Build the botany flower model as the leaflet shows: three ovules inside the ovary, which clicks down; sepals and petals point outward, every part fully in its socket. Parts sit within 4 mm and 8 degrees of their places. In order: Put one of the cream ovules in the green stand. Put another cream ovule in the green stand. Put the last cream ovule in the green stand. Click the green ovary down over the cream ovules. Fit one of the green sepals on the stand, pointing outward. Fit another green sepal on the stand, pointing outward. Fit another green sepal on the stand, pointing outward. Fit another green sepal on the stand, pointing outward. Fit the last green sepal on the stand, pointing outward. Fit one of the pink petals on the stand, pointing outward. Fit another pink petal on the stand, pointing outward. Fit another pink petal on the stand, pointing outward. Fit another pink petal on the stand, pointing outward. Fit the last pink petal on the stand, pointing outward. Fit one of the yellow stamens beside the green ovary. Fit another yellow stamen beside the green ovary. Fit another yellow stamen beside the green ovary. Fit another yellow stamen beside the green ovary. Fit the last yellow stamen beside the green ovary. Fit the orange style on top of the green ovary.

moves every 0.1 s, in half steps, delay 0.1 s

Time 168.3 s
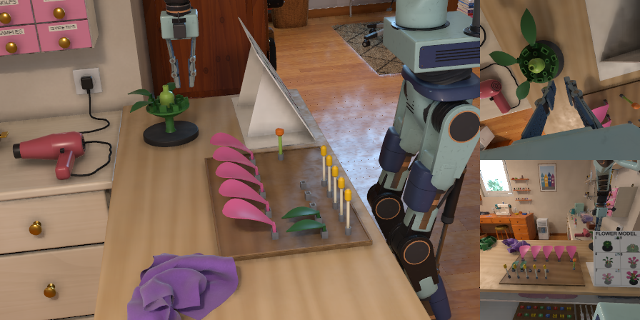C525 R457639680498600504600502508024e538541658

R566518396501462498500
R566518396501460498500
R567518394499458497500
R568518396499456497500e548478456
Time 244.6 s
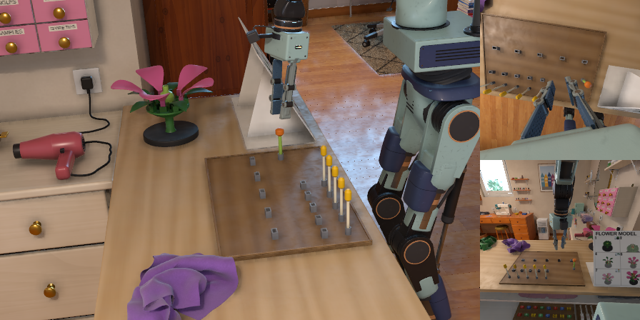C525 R522639614486599494461500592028e587505641

R580522442500540500500
R562528458500528500500
R544530469500516500500
R525530483500508500500
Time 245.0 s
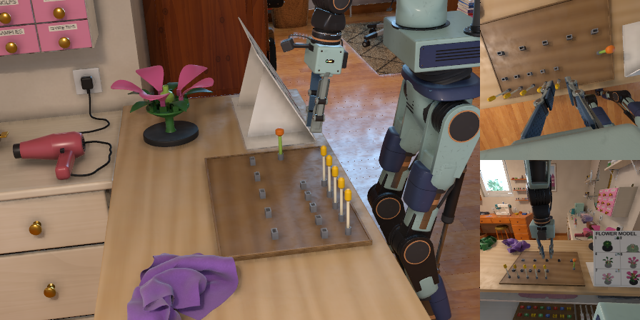C525 R536643603485599498485500599028e597508633

R512524492498504499500
R503516497
R500508500
R500504500
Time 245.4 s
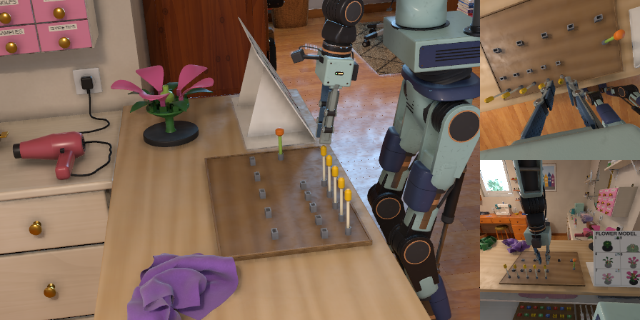C525 R540649601484599498490500599028e598510630

hold
hold
hold
R500520500
R499538502
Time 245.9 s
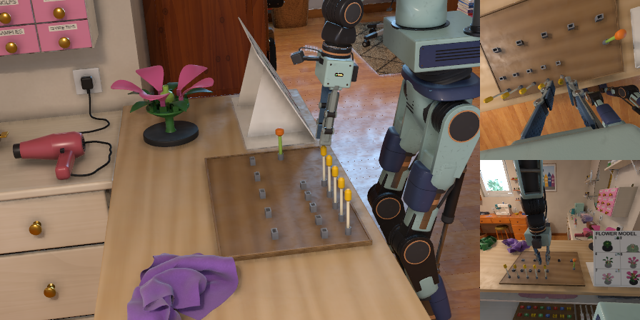C525 R540649601485599498489500599028e598511630

R499540502
R500530500
R501516498
R500506500
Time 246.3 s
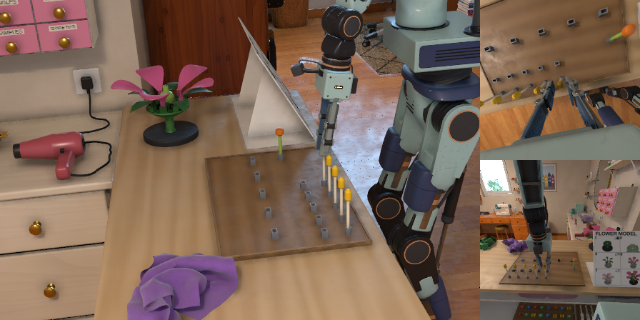C525 R540657601485599498489500599028e594515626

hold
hold
R500500500500500500479
hold
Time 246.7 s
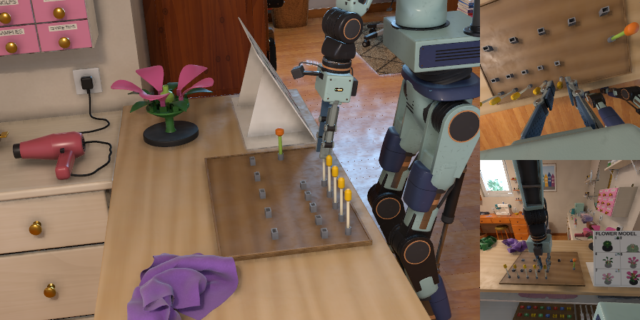C525 R540658601485599498489500599028e594515626

hold
hold
hold
hold
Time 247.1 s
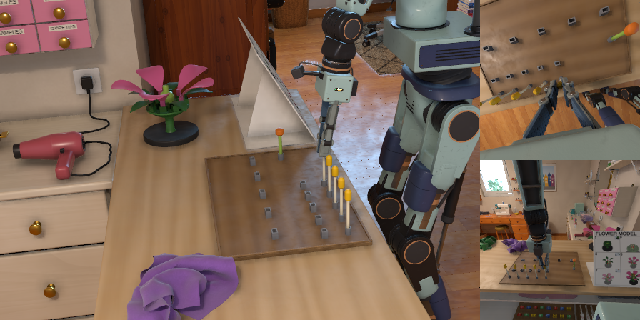C525 R540658601485599498489500599013e594515626

hold
hold
R500478500
R497454503
R472436518
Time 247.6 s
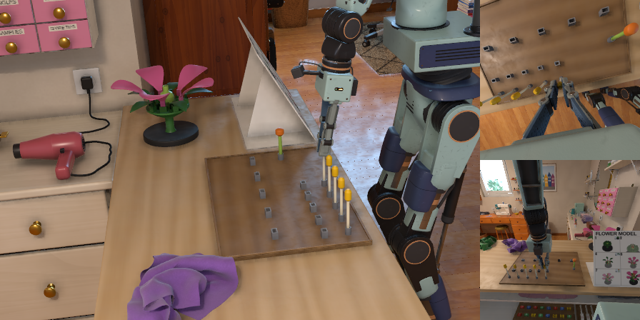C525 R540656601485599498489500599013e594514627

R445432535
R418440551
R406456564
R399468569e451496531
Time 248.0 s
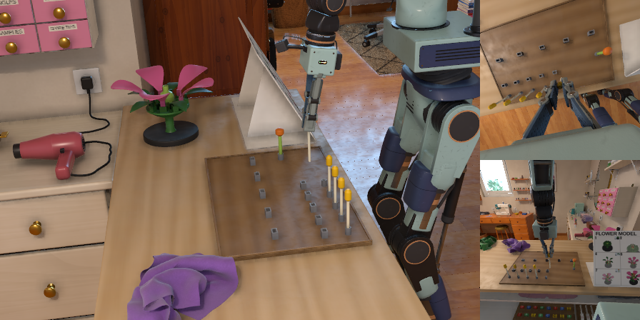C525 R529642608485599498489500599013e592507635

R401474570
R402476573
R403474575
R404474580
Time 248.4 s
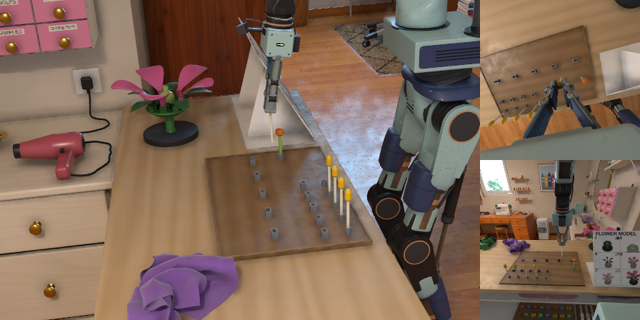C525 R508636623485599498489501599012e581507643

R406476579
R408476580501500503500
R406474583
R411474583
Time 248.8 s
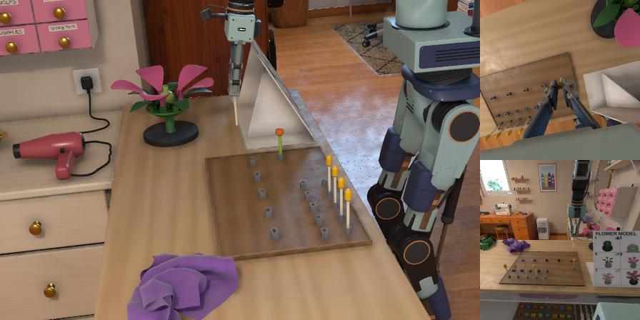C525 R487630641485599498489500599012e569509650

R409474587
R413476588
R413476588e445534535
R416476587
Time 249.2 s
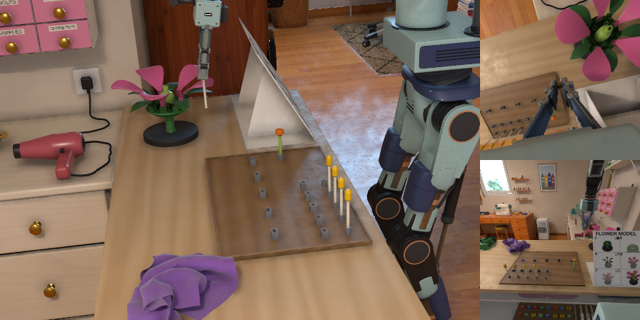C525 R466624662485599498489500599012e553516661

R417478588
R417478594
R418482593
R424494589
